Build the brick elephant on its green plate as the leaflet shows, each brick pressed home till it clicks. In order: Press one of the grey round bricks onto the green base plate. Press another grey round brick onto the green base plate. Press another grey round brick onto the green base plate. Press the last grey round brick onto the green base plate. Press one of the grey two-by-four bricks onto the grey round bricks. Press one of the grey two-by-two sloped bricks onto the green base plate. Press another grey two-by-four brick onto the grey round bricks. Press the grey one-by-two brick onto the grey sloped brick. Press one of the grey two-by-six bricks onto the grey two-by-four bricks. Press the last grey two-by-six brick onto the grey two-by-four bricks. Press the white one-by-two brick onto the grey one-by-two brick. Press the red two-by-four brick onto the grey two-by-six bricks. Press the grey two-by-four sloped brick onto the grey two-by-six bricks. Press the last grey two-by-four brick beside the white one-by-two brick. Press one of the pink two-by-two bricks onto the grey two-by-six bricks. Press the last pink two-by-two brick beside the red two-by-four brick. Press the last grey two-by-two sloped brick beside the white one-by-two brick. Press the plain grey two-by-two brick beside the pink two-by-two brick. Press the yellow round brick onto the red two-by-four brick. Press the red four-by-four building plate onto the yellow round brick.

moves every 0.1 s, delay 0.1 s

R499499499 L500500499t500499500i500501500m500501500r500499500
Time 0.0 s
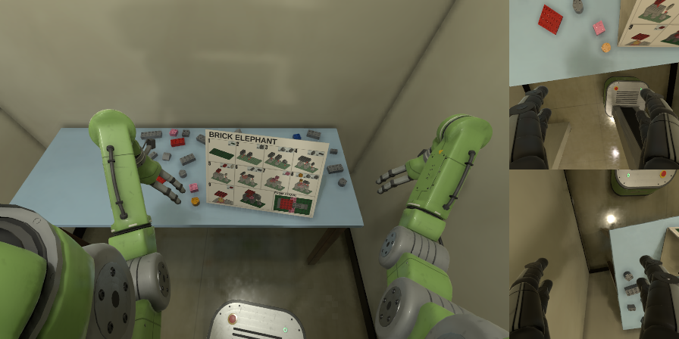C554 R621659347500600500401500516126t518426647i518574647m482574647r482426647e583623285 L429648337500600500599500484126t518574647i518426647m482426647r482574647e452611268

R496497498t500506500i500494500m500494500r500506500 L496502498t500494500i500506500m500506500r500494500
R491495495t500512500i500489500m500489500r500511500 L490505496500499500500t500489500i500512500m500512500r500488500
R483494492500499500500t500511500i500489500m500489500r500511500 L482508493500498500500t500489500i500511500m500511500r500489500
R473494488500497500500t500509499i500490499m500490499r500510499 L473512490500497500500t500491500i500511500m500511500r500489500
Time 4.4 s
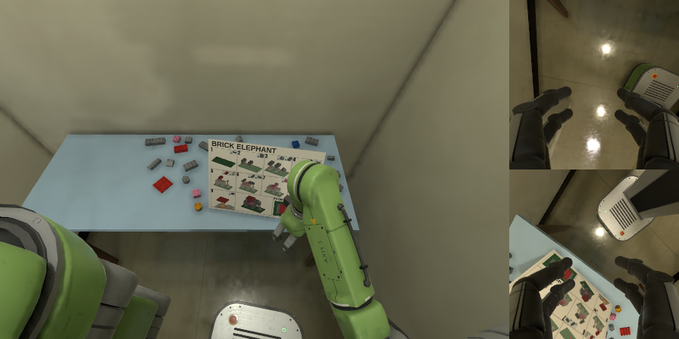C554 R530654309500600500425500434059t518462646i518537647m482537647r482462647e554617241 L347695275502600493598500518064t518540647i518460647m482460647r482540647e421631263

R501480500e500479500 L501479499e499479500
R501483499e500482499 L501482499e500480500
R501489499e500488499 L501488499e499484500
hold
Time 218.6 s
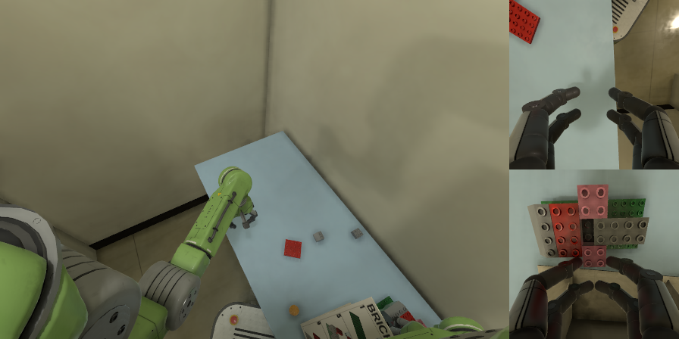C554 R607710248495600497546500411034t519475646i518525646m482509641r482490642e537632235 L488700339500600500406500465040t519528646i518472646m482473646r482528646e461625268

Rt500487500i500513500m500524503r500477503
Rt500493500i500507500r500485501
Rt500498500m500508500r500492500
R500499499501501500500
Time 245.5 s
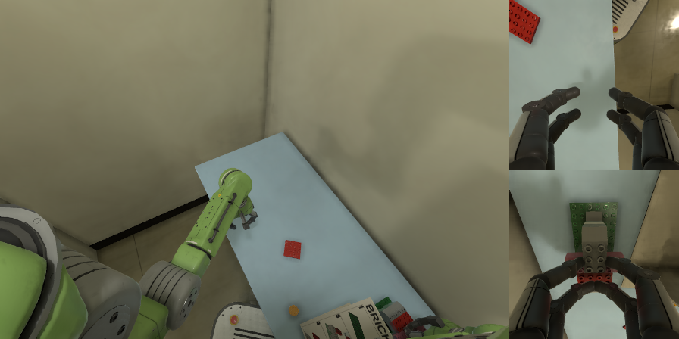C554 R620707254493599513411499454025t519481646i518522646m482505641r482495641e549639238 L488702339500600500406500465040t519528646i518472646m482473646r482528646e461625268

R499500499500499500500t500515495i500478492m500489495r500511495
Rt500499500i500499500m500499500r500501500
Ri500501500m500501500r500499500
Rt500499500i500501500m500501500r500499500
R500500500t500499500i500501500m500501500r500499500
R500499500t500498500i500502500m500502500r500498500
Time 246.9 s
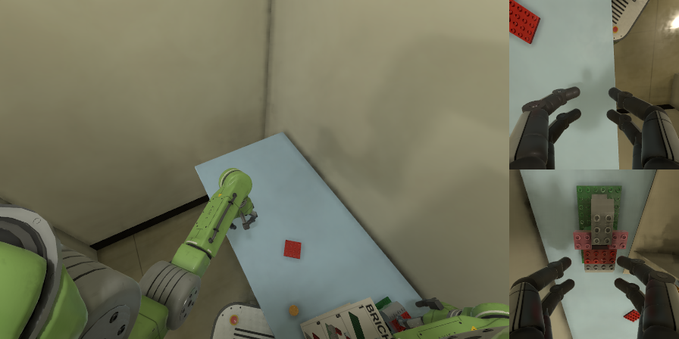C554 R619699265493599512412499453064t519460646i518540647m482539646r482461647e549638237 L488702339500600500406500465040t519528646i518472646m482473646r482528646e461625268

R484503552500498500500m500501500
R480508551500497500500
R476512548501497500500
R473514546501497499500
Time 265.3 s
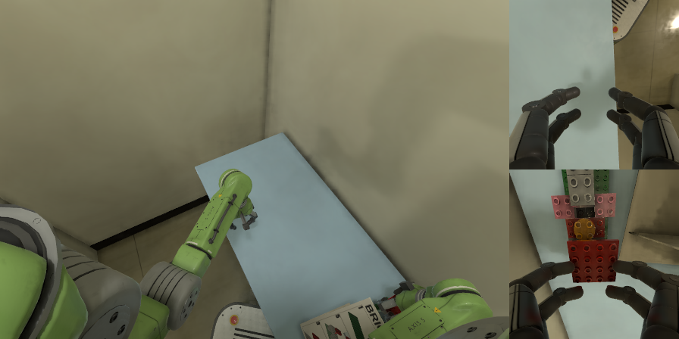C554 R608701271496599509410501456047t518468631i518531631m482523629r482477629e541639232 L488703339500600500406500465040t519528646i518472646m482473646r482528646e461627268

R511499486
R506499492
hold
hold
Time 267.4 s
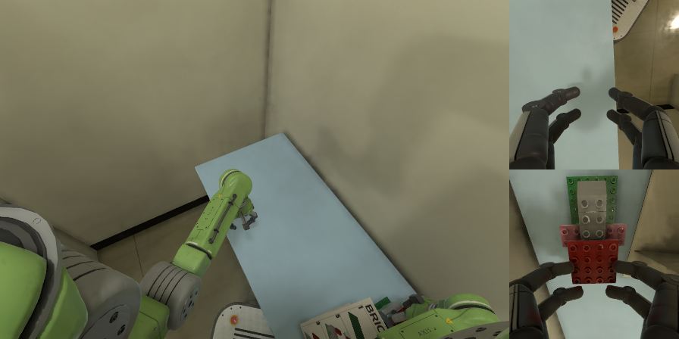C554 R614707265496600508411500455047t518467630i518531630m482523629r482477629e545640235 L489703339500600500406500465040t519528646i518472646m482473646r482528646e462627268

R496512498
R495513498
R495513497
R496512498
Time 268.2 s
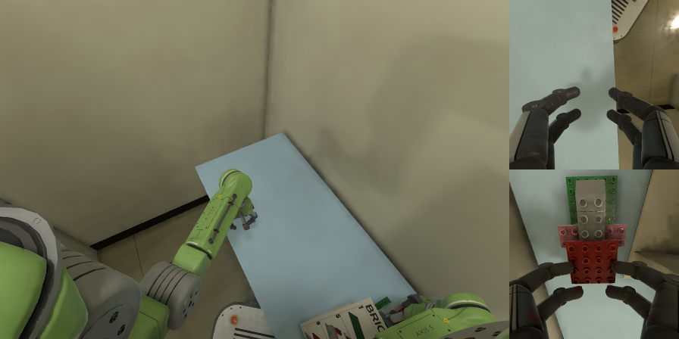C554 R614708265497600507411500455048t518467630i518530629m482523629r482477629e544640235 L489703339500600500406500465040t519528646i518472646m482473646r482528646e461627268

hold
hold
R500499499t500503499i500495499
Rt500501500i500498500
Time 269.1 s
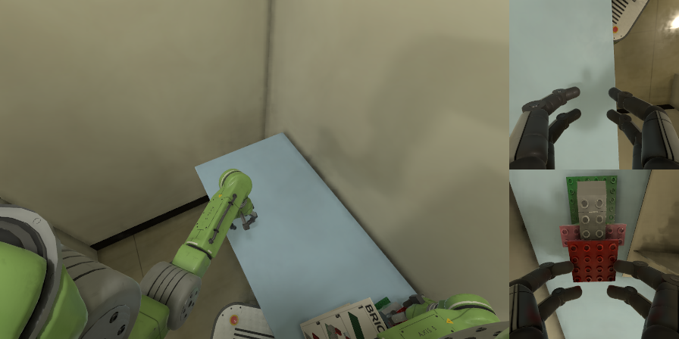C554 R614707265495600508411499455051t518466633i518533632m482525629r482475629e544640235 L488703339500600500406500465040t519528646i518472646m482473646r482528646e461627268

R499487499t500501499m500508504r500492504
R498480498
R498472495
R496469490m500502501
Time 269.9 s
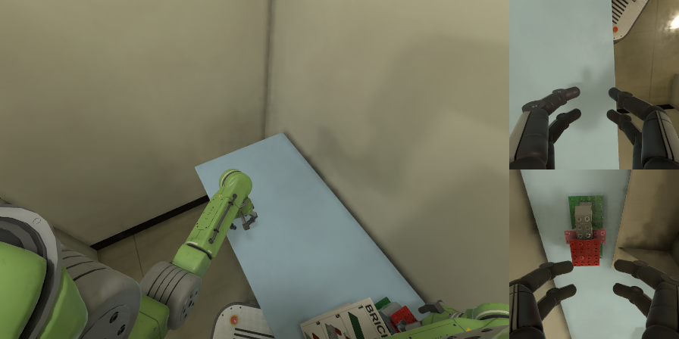C554 R611687258496600508411500455052t518466633i518534634m482534633r482467633e540635235 L488703339500600500406500465040t519528646i518472646m482473646r482528646e461627268

R495495487
R497498494
hold
R500500499
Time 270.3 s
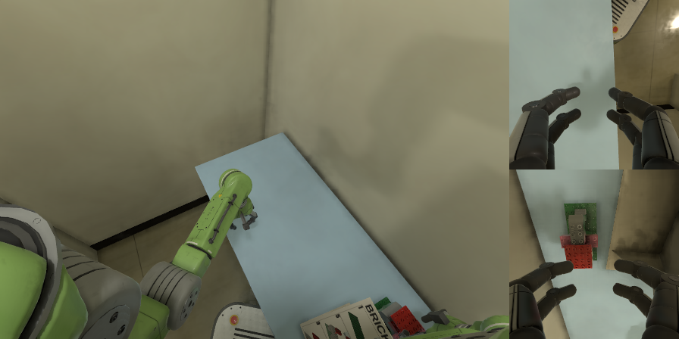C554 R609685254496600508411500455052t518466633i518534634m482534633r482467633e537633235 L489703339500600500406500465040t519528646i518472646m482473646r482528646e461627268

hold
hold
hold
hold
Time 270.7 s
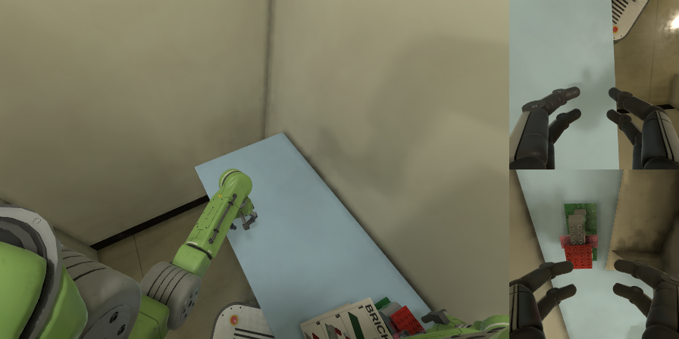C554 R609685254495600508411499455052t518466633i518534634m482534633r482467633e537633235 L488703339500600500406500465040t519528646i518472646m482473646r482528646e461627268

hold
hold
hold
hold
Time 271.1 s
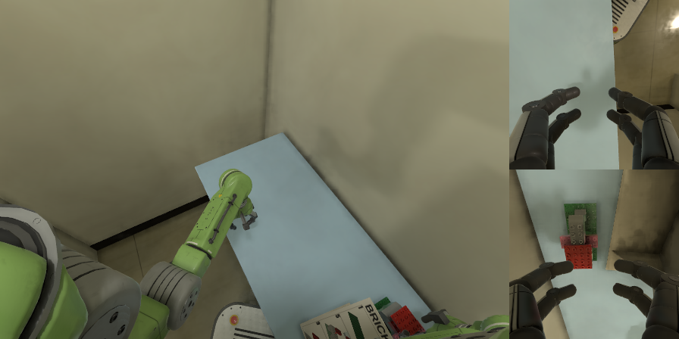C554 R609685254495600508411499455052t518466633i518534634m482534633r482467633e537633235 L488703339500600500406500465040t519528646i518472646m482473646r482528646e461627268

done
